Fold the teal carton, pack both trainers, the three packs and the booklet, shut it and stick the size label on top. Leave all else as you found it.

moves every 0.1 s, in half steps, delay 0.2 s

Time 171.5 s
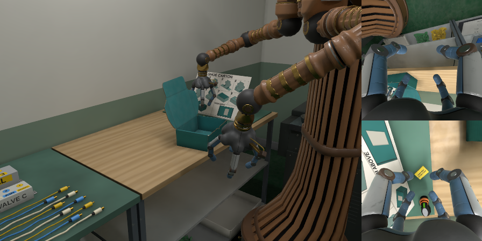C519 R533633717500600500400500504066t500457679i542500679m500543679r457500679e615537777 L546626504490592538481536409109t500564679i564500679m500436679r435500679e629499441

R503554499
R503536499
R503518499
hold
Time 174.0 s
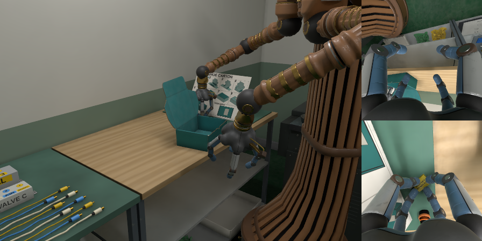C519 R533650717500600500400500504016t500482677i527500678m500518678r472500677e614546773 L546626504490592538481536409109t500564679i564500679m500436679r435500679e629499441

R502498501t500504498i492500497m500493496r508500497
Rt500505497i491500496m500492495r509500496
R502496501t500506497i490500495m500490495r510500495
Rt500507496i489500494m500489494r512500494
Ri487500494m500488494r513500494
Rt500508495i486500493m500487493r514500493
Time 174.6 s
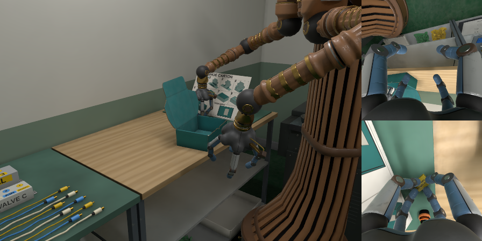C519 R533650717500600500400500504016t500482677i527500678m500518677r472500678e614546773 L546626504490592538481536409109t500564679i564500679m500436679r435500679e629499441

Rt500509495i485500493m500486492r515500493
Rt500510495i484500492m500485491r516500492
Rt500511494i483500491m500484490r517500491
Ri482500491m500483490r518500491
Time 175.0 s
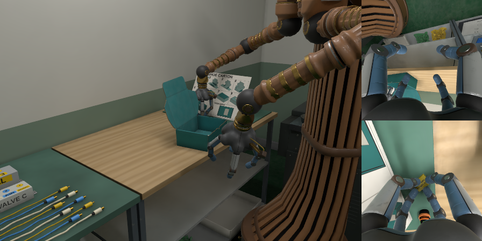C519 R533650717500600500400500504016t500482677i527500678m500518677r472500678e614546774 L546626504490592538481536409109t500564679i564500679m500436679r435500679e629499441

Rt500512493i481500490m500482489r519500490
R502496501t500513492i480500489m500481488r521500489
R502490501i479500488m500480487
R502482501t500514491i478500487m500479486r523500487
R502472501t500515491i476500487m500478486r524500487
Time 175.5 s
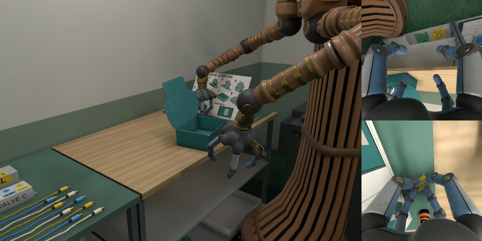C519 R533649717500600500400500504016t500482677i527500678m500518677r472500678e614546774 L546626504490592538481536409109t500564679i564500679m500436679r435500679e629499441

R502458501t500516490i475500486m500477485r525500486
R503446499i475500485m500476484r526500486e495468509
R502432501e494460511
R502426501e497460510
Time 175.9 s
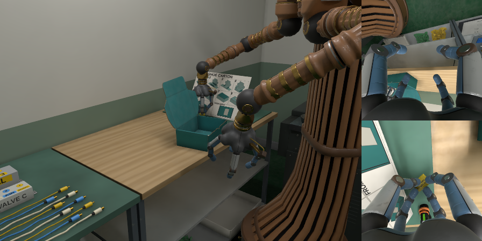C519 R533642717500600500400500504016t500483677i527500678m500518677r472500677e615543775 L546626504490592538481536409109t500564679i564500679m500436679r435500679e629499441

R504452502
hold
hold
hold
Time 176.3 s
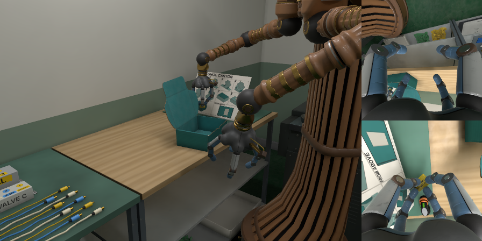C519 R533630717499600500400499504016t500482677i527499678m500518677r472500678e615535777 L546626504490592538481536409109t500564679i564500679m500436679r435500679e629499441

hold
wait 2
R504498502
hold
hold
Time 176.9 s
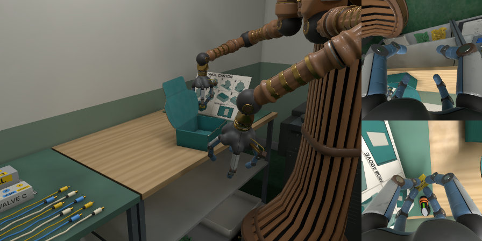C519 R533630717500600500400500504016t500482677i527499678m500518677r472500678e615535777 L546626504490592538481536409109t500564679i564500679m500436679r435500679e629499441

hold
R520472468500484500500
R539446432500466500500
R542438418500458500500e469462499
R536444417500458500500e456464492
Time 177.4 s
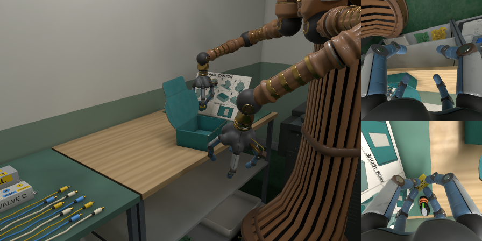C519 R535628714500600500400500499016t500482677i527499678m500518677r472500678e614534777 L546626504490592538481536409109t500564679i564500679m500436679r435500679e629499441

R525454416501460498500e442474485
R514468412499462497500e428488473
R500484404498462499500e416500461
R488494400498464499500e405508448
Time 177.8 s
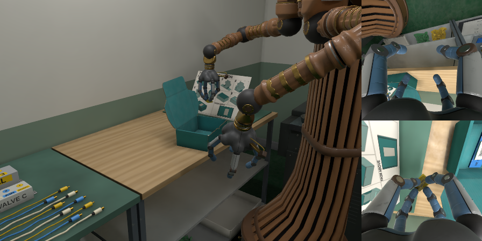C519 R542615696499600501405500468016t500482677i527499678m500518677r472500678e606526776 L546626504490592538481536409109t500564679i564500679m500436679r435500679e629499441

R479504395498466499500e399512438
R475508395498464499500e399512429
R472510396500464500500e404512425
R472510396499466502500e410512419
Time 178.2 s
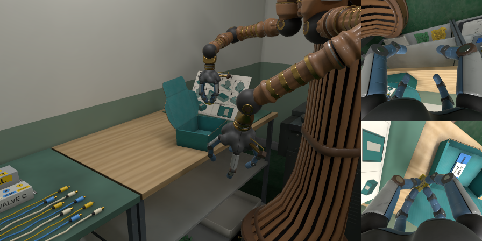C519 R539614674500600500417500444016t500482677i527499678m500518677r472500678e586527765 L546626504490592538481536409109t500564679i564500679m500436679r435500679e629499441

R474512397497466501500e418512417
R475512400497466501500e426512414
R475512407499466502500e436512417
R479516418499470502500e446510423
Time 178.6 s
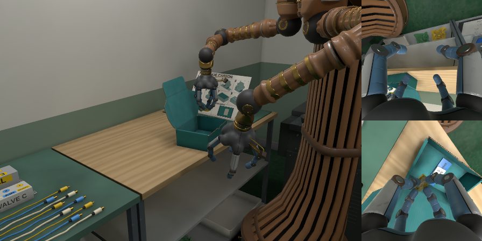C519 R533617650501600501436501423016t500482677i527499678m500518677r472500678e565529747 L546627504490592538481536409109t500564679i564500679m500436679r435500679e629499441

R486532449499482502500
R496550482
R503566499
R503574504e508542493
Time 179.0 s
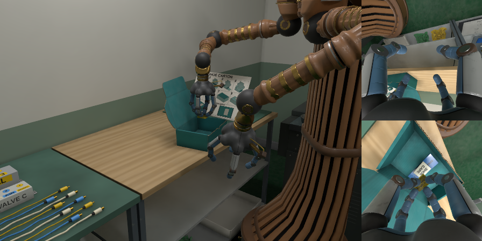C519 R528622632501600501454501411016t500482677i527499678m500518677r472500678e553532731 L546627504490592538481536409109t500564679i564500679m500436679r435500679e629499441

R503574504e507536492
R502568501
R502554501
R501536503r525500485
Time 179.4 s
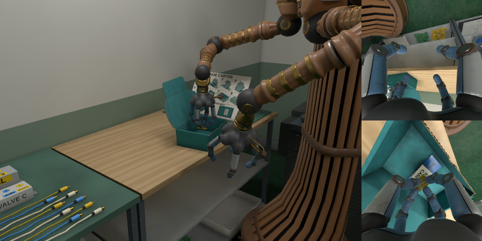C519 R527637632501600501454501411016t500482677i527499678m500518677r472500678e555541729 L546626504490592538481536409109t500564679i564500679m500436679r435500679e629499441

R504518502t500509494i482501490m500485490r518500490
R503504504t500495499i496501497m500502498r505500497
Rt500485502i506501501m500514502r495500501
Rt500483502i508501501m500517502r494500501
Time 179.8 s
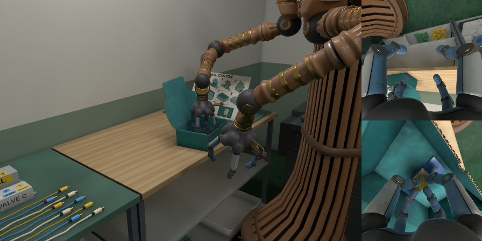C519 R527647632500600501454501411016t500482677i527499678m500518677r472500678e556546727 L546626504490592538481536409109t500564679i564500679m500436679r435500679e629499441

Rt500488502i508500502r493500502
Rt500496500i504500501m500506501r496500501
Rr499500500
R502496501
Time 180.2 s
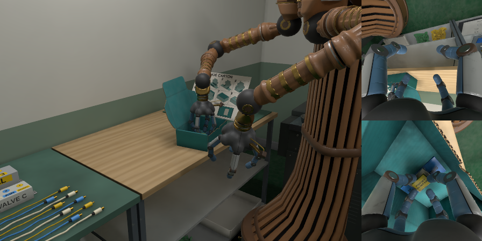C519 R527646632500600500453500411046t500466679i533500678m500532678r467500679e556546728 L546626504490592538481536409109t500564679i564500679m500436679r435500679e629499441

R502478501
R504454502
R503434504e491462509
R502420501e489456508
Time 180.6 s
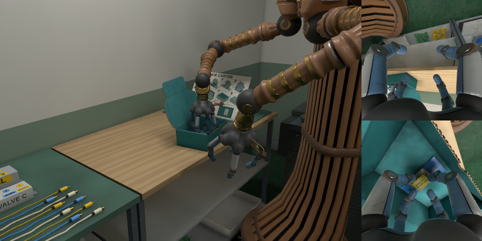C519 R527645632500600500453500412048t500466678i534500679m500534679r466500679e556545728 L546626504490592538481536409109t500564679i564500679m500436679r435500679e629499441

R504412500e490456506
R510410499t500497500i503500500m500504500r496500500e490454506
R521414491t500495500i505500500m500505500r495500500e488456501
R531424485i504500500e488464496
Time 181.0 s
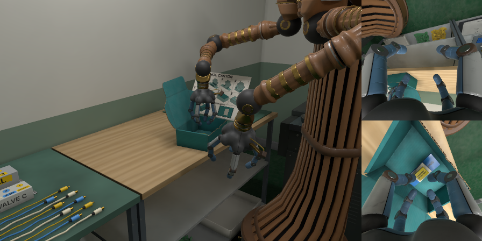C519 R528628632500600500453500412048t500466678i534500679m500534679r466500679e554536731 L546626504490592538481536409109t500564679i564500679m500436679r435500679e629499441

R525454488e491478495
R511484497
hold
hold
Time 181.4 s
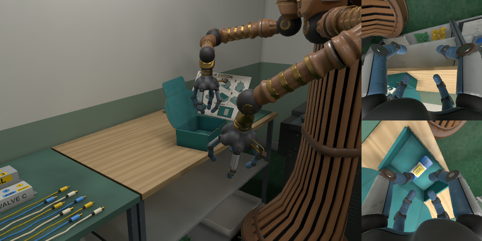C519 R532612629499600500453500411058t500461678i538500679m500539679r462500679e552528731 L546626504490592538481536409109t500564679i564500679m500436679r435500679e629499441

hold
hold
R510488544500498500500
R516476588500494500500i501500500m500501500r499500500
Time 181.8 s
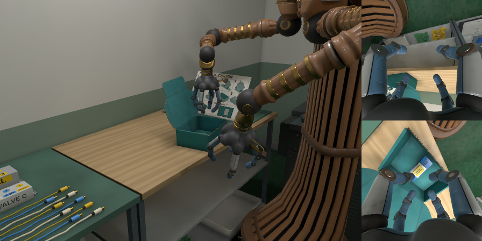C519 R532612629500600500453500411058t500461678i539500679m500539679r462500679e552528731 L546626504490592538481536409109t500564679i564500679m500436679r435500679e629499441

R519470608497492501500e564468592
R519472608498492499500
R517474603501494498500
R516472600501494498500t500499500i501500500m500501500r499500500
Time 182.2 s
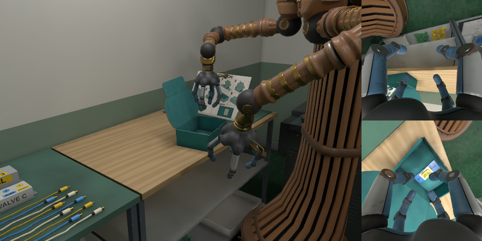C519 R535608644500600500457500410059t500461678i539500679m500539679r461500679e562524745 L546626504490592538481536409109t500564679i564500679m500436679r435500679e629499441

R516472600500494500500e580466571
R517472603502494501500t500498500i501500500m500501500r499500500e583462565
R519474604503492499500i501500500r499500500e581466556
R517474603501494498500e584470550
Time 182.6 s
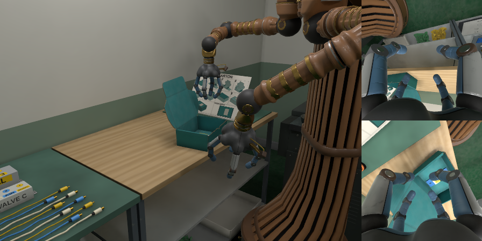C519 R538602667500600499461499408060t500460678i540500679m500540679r460500679e579517762 L546626504490592538481536409109t500564679i564500679m500436679r435500679e629499441

R517474603501494498500e590470549
R517472603500494500500i501500500m500501500r499500500e591470542
R518472601500494500500e590472535 L502498501e493498501
R517474603502494501500t500499500i501500500m500501500r499500500e587474529 Le495504502
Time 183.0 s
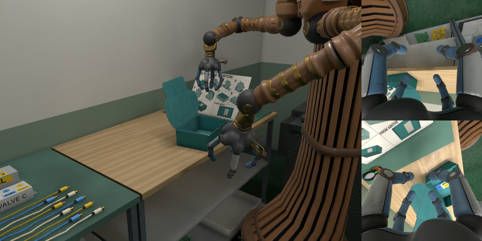C519 R541597690500600500466500406062t500459678i541500679m500541679r459500679e600510775 L546626504490592538481536409109t500564679i564500679m500436679r435500679e629499441

R517474603501494498500i501500500m500501500r499500500e587476524
R517472603501492498500e582478517
R515472602502492501500e577476512
R518474601502494501500t500499500i501500500m500501500r499500500e575478509
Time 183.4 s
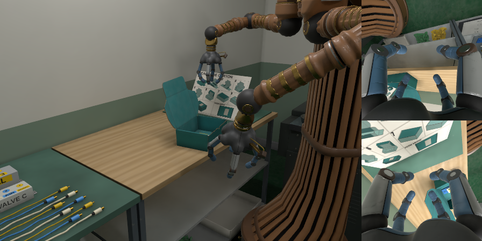C519 R545591712500600499471499404064t500458678i542500679m500542679r458500679e622504782 L546626504490592538481536409109t500564679i564500679m500436679r435500679e629499441

R517472603501494498500e565480506
R518474601501494498500i501500500m500501500r499500500e560488503
R516474600502494501500t500499500i501500500m500501500r499500500e559482500
R518474601502494501500e551488498
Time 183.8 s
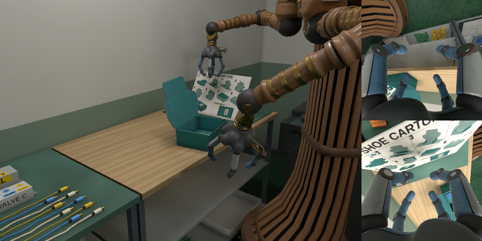C519 R549585735500600499477499403065t500457678i543500679m500543679r457500679e639500784 L546626504490592538481536409109t500564679i564500679m500436679r435500679e629499441

R517472603502494501500e545488497
R518472601500494500500i501500500m500501500r499500500e540490497
R518474601501494498500e531488497
R516472600503494499500t500499501i501500500m500501500r499500500e527486496
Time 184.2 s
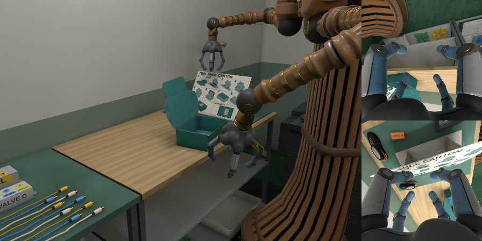C519 R552579757500600500482500402067t500456678i543500679m500543679r457500679e652497784 L546626504490592538481536409109t500564679i564500679m500436679r435500679e629499441

R516472600502494501500r499500500e522490496
R517474598502494501500t500499500e517498498
R517482594502494501500e510498499
R516496584503494499500t500499500i501500500m500501500r499500500
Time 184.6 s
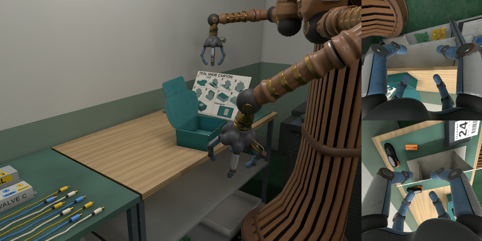C519 R555573780500600499487499401069t500456679i544500679m500544679r456500679e659495783 L546626504490592538481536409109t500564679i564500679m500436679r435500679e629500441

R516514568503494499500
R514534551502494501500
R512558532502496501500e501530503
R512578516502496501500e501536503
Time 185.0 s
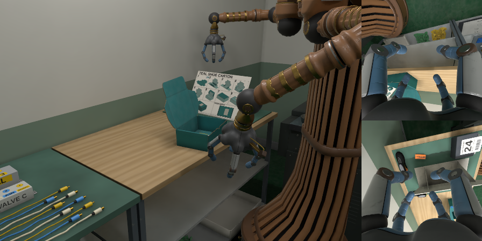C519 R559572799500600499492499400070t500455679i545500679m500545679r455500679e661497783 L546626504490592538481536409109t500564679i564500679m500436679r435500679e629499441

R512592504502496501500e501550503
R510600499502496501500e501554503
R509604496502496501500e503556499
R510602494502496501500e501558498
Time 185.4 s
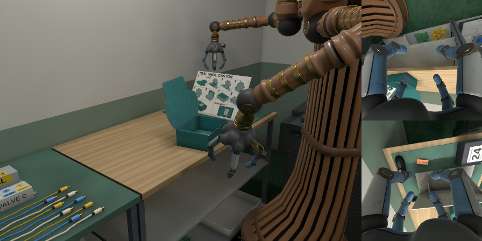C519 R561588804500600499496499400071t500455679i545500679m500545679r455500679e662505784 L546626504490592538481536409109t500564679i564500679m500436679r435500679e629499441

R510602494502496501500e499554497
R510604494502496501500
R509602496502496501500
R509596496502496501500
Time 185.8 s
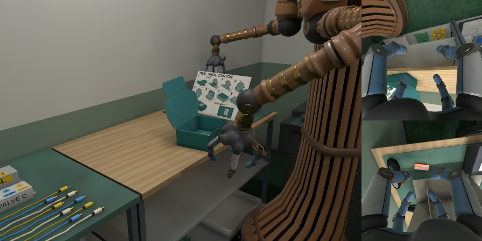C519 R562612803500600499499499400071t500455679i545500679m500545679r455500679e662518783 L546626504490592538481536409109t500564679i564500679m500436679r435500679e629500441

R506556497
R504516497
hold
R504496497500500500500
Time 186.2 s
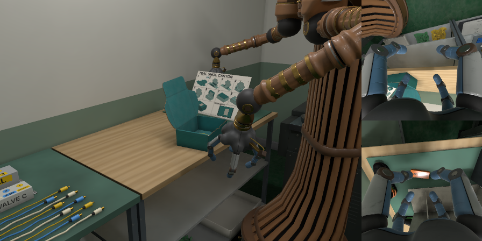C519 R564631802500600500502500400071t500455679i545500679m500545679r455500679e661530782 L546626504490592538481536409109t500564679i564500679m500436679r435500679e629500441

hold
R500504500500502500500e493496501
R493532501500516500500
R488562501500528500500
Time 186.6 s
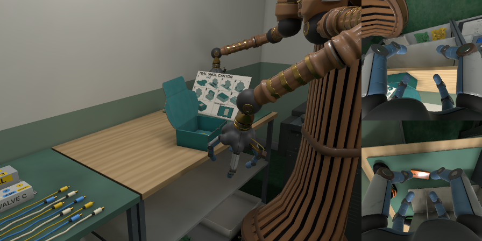C519 R564631802500600500502500400071t500455679i545500679m500545679r455500679e662530782 L546626504490592538481536409109t500564679i564500679m500436679r435500679e629500441

R492574498500520500500
R498568499
R503554499e489524494
R503536499e490516497
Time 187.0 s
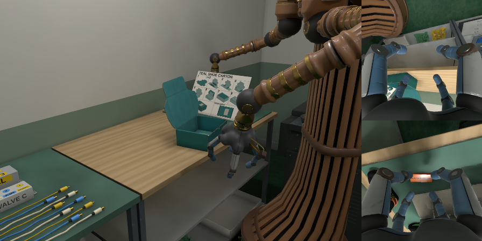C519 R562643802500600499488499401071t500455679i545500679m500545679r455500679e657537781 L546626504490592538481536409109t500564679i564500679m500436679r435500679e629499441

R503518499
hold
hold
Rt500503500i497500500m500497500r503500500
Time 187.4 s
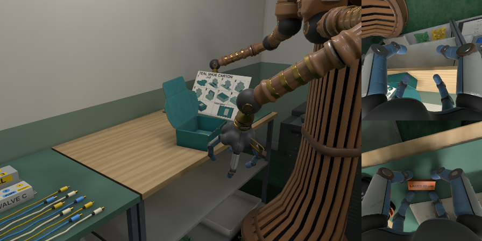C519 R562652803500600500488500401071t500455679i545500679m500545679r455500679e656541780 L546626504490592538481536409109t500564679i564500679m500436679r435500679e629499441

Rt500506500i494500500m500495500r505500500
Rm500494500
Rt500506500i494500500m500494500r505500500
Rt500506500i494500500m500493500r505500500
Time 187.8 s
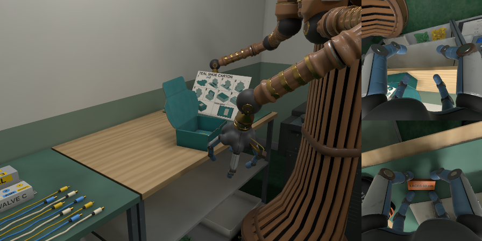C519 R562651802500600500488500401066t500458679i542500679m500544679r458500679e656541780 L546626504490592538481536409109t500564679i564500679m500436679r435500679e629500441

Rt500506500i494500500m500493499r505500500
Rt500506500i494500500m499492499r505500500
Rt500506500i494500500m499492499r505500500
Rt500506500i494500500m500494500r505500500
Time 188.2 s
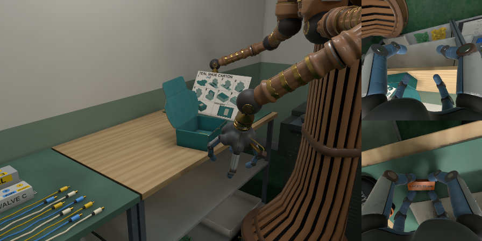C519 R562651802500600499488499401055t500466679i535500679m500540680r463500679e655541780 L546626504490592538481536409109t500564679i564500679m500436679r435500679e629500441

Rt500500499i494500500m500494500r500500499
Rt500503498i496500498m500496498r504499498 L501500498
Rt500507497i491500496m501491496r510499496
Rt500511496i486501493m501487494r515499494
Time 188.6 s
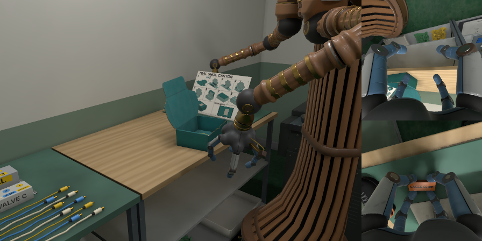C519 R562651803500600500488500401046t500469679i531500680m499534680r465501679e656541780 L546626504490592538481536409109t500564679i564500679m500436679r435500679e629500441

Rt500511496i485501493m502487494r515499494
Ri487502494r514497494
R502496496i490505495r514494494
R504492497i492507496m505490495r513492494
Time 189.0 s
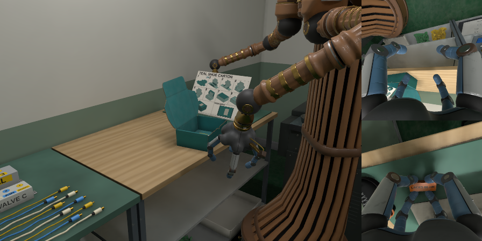C519 R562652803500600500488500401037t500473678i526496677m497530677r469504678e655541780 L546626504490592538481536409109t500564679i564500679m500436679r435500679e629500441

R502484501m505491496r513491494
R502474501
R501462498i493507497r513490494
R503450499
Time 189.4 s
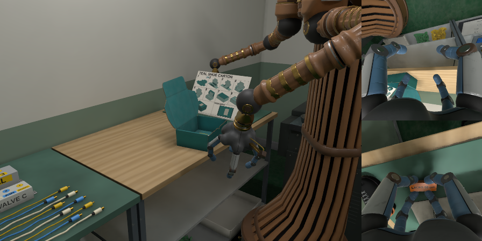C519 R562650802500600500488500401035t500473678i524498676m498528676r469504678e656541780 L546626504490592538481536409109t500564679i564500679m500436679r435500679e629500441

R503434499i494508497m506493497r512489495e507462508
R502422501e509454509
R501436498e505464507
R501470498
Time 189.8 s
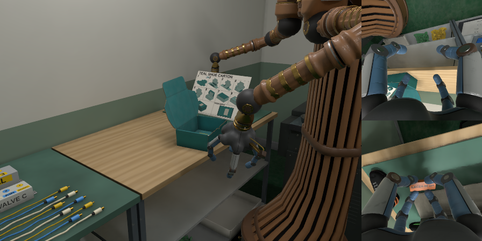C519 R562637802500600500488500401036t500473678i525498676m497528676r469504677e658535781 L546626504490592538481536409109t500564679i564500679m500436679r435500679e629500441

hold
Rt499508495i494509497m507493497r512488494
R503500499
hold
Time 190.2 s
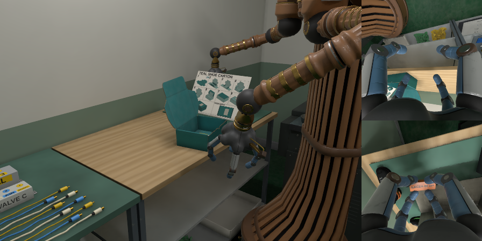C519 R562631802500600500488500401036t500473678i525498676m497528676r469504678e660530782 L546626504490592538481536409109t500564679i564500679m500436679r435500679e629500441

hold
R502498496
hold
R503498499t499509496m508493497
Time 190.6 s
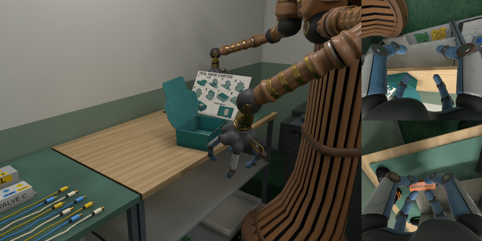C519 R562631802500600500488500401036t500473678i525498676m497528676r469503678e660530782 L546626504490592538481536409109t500564679i564500679m500436679r435500679e629500441

hold
hold
R501448498
R501398498t499509496m509493497e510444507
R504378497t499509496e510432507
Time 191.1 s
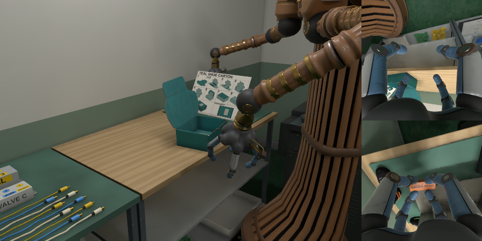C519 R562630802500600500488500401036t500473678i525498676m497528676r469503678e660530782 L546626504490592538481536409109t500564679i564500679m500436679r435500679e629500441

R504378497t499509495e513434505
R504380497t499509495e510434503
R502382496t499509495m510493497e505436503
R501390489t499509496e500438500
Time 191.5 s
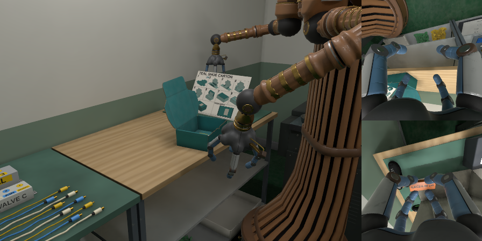C519 R562604802500600501488500401036t500473678i525498676m497528676r469503677e663516783 L546627504490592538481536409109t500564679i564500679m500436679r435500679e629500441

R502404476t499509496e501448498
R503422456498498499500t499509496e506456497
R504442438498494499500t499509496
R505464416500492500500t499509496
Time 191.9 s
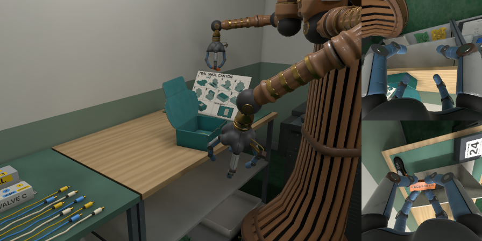C519 R562582798500600500488500401036t500473678i525498677m498529677r469503677e665503783 L546626504490592538481536409109t500564679i564500679m500436679r435500679e629500441

R503482397498492499500t499509496e498486499
R504492388498492499500t499509496e496486500
R504498384498492499500t499509496e486492501
R505498382498492499500t499509496e480496503
